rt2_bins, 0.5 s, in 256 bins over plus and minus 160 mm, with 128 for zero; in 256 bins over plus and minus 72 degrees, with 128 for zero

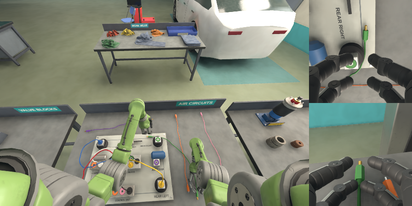R 136 -254 42, -92 5 -39, 5 100 0, 19, tips 19 -17 147, 18 18 147, -18 7 144, -18 -11 147. L 448 55 186, 0 -20 -98, 100 -1 0, 19, tips 18 17 147, 18 -17 147, -18 -18 146, -18 18 147. Base. Camera 108 2 894, 63 2 -78, 3 -100 0

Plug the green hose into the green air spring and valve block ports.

0 128 128 129 128 128 128 217 128 128 128 128 128 128 128 124 126 128 128 128 128 128 128 128 128 128 217 128 128 128 128 128 128 128 128 128 128 128 128 128 128 128
